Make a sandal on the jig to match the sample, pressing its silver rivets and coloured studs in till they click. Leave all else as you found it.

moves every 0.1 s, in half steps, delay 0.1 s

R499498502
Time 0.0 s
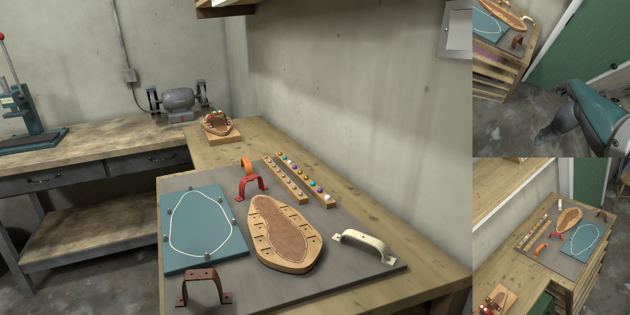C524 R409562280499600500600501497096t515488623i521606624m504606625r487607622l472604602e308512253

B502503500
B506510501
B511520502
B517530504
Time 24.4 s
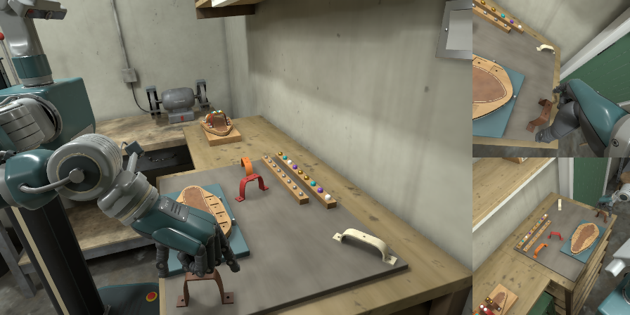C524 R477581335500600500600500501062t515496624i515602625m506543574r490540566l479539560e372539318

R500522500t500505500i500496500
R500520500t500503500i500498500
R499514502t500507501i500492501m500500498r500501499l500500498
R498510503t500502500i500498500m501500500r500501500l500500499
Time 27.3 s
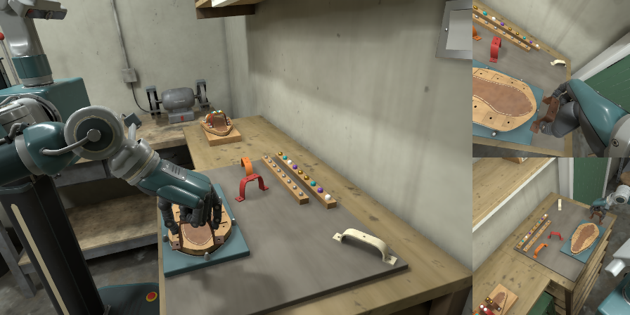C524 R473574356499600506600501509035t516513624i515581625m506545563r490542556l478542551e375538318

R482492594509488501500
R483492593509488501500
R483492593508488503500
R483494593508488503500
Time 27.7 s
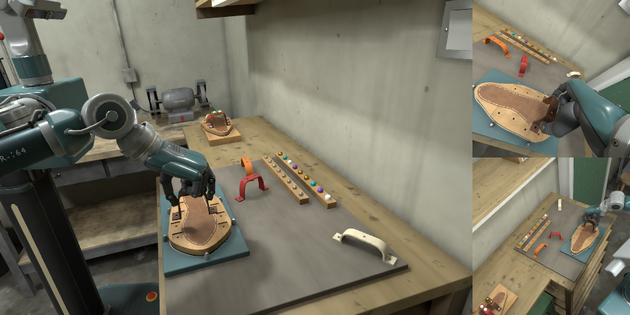C524 R470572376497599512598501518035t516513624i515581625m506545563r490542556l478542551e380536318

R483496590509488501500
R485502576e527490506
R488510557503496499500e523488506
R493520532
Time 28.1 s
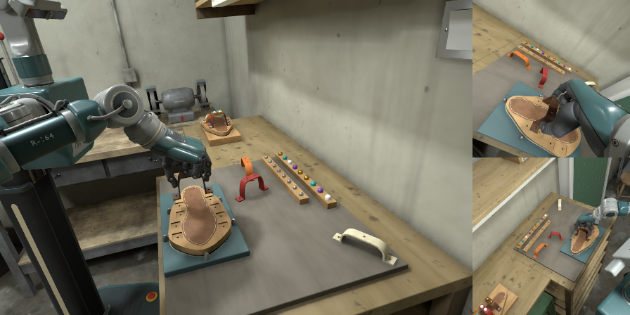C524 R466572393495599516597501525035t516513624i515581625m506545563r490542556l478542551e388534320

R497528512
R498520503
hold
hold
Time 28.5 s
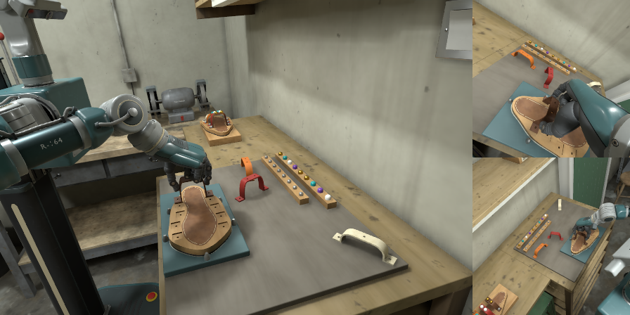C524 R466577396495598517597501525035t516513624i515581625m506545563r490542556l478542551e390534320

hold
R499504502
R500510500498502499500
R500512500
R497510501
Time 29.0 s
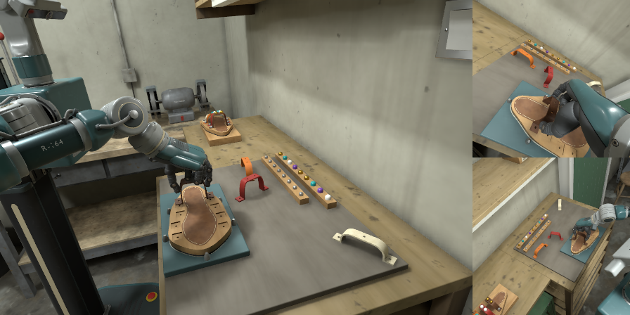C524 R466578396495599517597501525035t516513624i515581625m506545563r490542556l478542551e390534320

R497508501497500501500
R498504499494500498500
R498502506485500497500
R495502514477500494500
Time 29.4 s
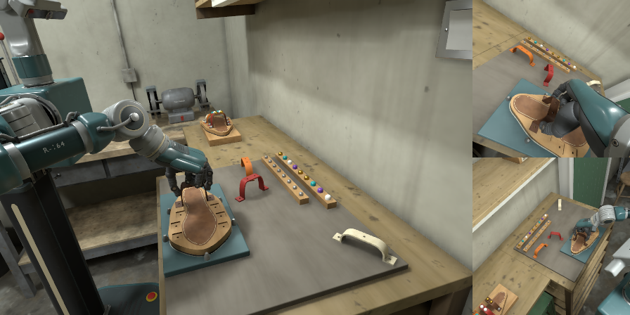C524 R466580395496599513597501524035t516513624i515581625m506545563r490542556l478542551e390535320

R496500517477500494500
R497500512483500496500
hold
hold
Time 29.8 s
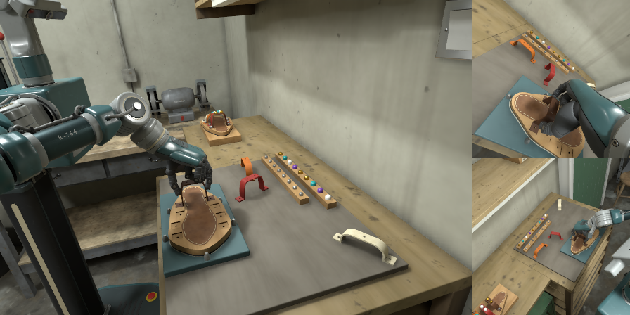C524 R466580397499600499597501525035t516512624i515581625m506545563r490542556l478542551e397533322

hold
hold
Rt500507500i501493500
Rt500502500i500498500
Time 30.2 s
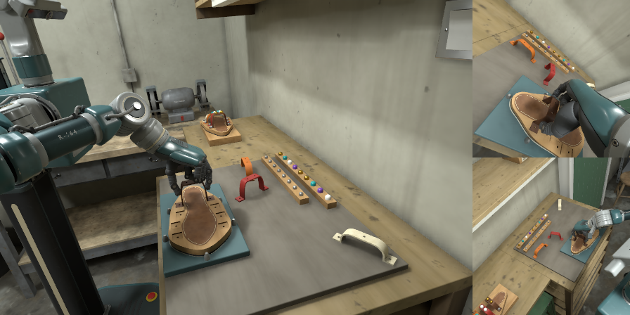C524 R466580397499600499597501525035t516512624i515581625m506545563r490542556l478542551e397533322

Rt500499500i500501500
Rt500499500i500501500
Rt500498500i500502500
Rt500498500i500502500
Rt500497500i500503500
Rt500498500m500499504r500500503l501498502
R496496502m500498507r500499504l501497503
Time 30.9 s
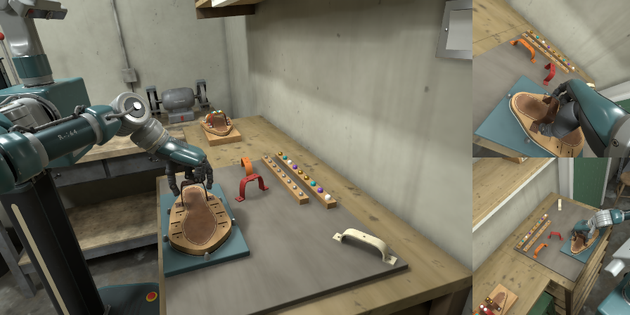C524 R466580397499600499597501525041t515508624i515585625m506545563r490542556l478542551e397533322

R496482502m500499508r500497504l500499504
R499464502t500498500i500502500m500500506r500499505l500499504
R508448498500502500500t500492500i500508500m500501504r500500504
R522444493500506500500t500487500i500513500r500501503l501500502
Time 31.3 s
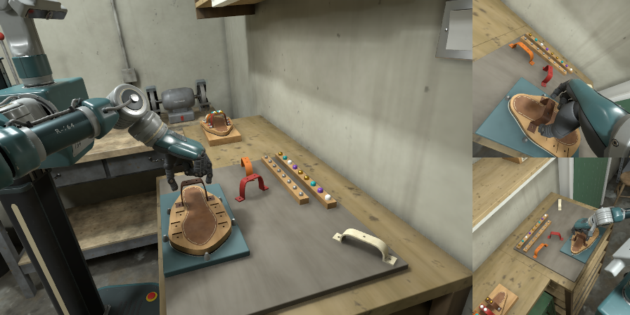C524 R466575397499600499597501524043t515507624i515587625m506543572r490540562l478539556e397532322

R548464479500516500500t500487500i500512500m500500502r500500502l501500502
R573488467500526500500i500507500r500500502
R587506457500532500500l500500502e534494514
R592514456499536497500e539494517
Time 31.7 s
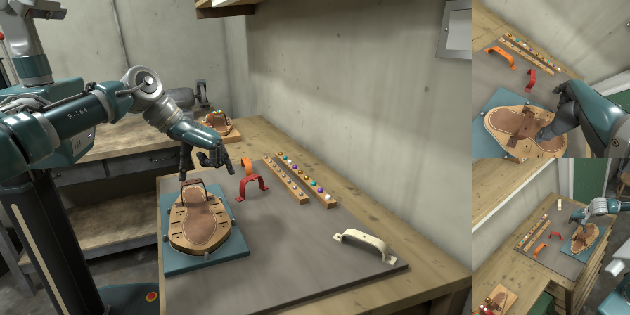C524 R479569391499600500599501510065t515492624i515601625m506543574r490541565l479539558e402530324

R592514456499538497500e546496521
R594514457498538499500e551492528
R595516456498538499500
R595514456499538497500
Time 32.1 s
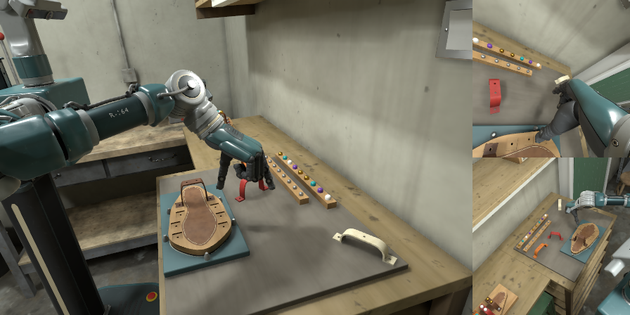C524 R500573381499600500598501482065t515492624i515601625m506543574r490541566l478539560e413528329

R593516455499538497500
R593514455499538497500
R592516456499538497500
R594514457499538497500e568504563
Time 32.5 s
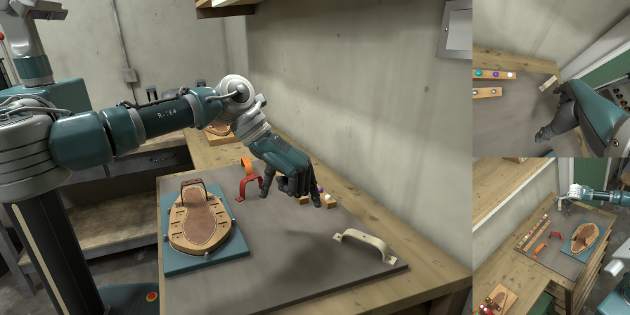C524 R521577371499600500589501455065t515492624i515601625m506543574r490541566l478539560e425528338

R595514456498536499500e571502577
R594516457498536499500e573510593
R583516462499528497500e564520594
R566518470498516496500e559524591
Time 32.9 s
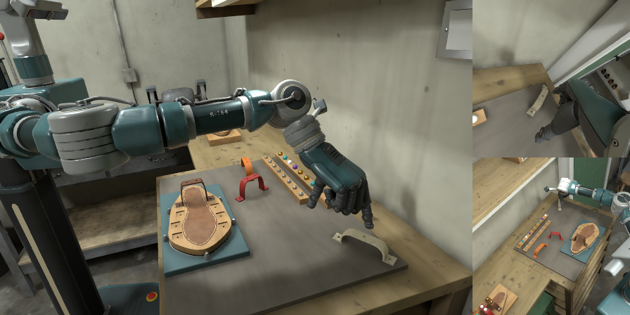C524 R542581361499600501574501433065t515492624i515601625m506543574r490541566l478539560e441529355

R537524481
R514528493
R501518498
hold
